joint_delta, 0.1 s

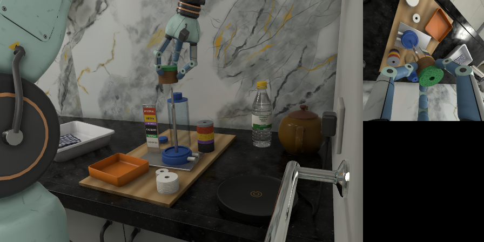R joints 22 21 83 25 72 -100, 517 -110 285, 12 34 -93, 33 87 36, 48, tips 0 -23 147, 32 18 147, -33 17 147. Torso joints 286. Base. Camera -265 -252 369, 95 16 -28, 14 -99 -7

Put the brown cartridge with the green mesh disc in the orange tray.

R472463548496477533485t500500500i490498498m509498498
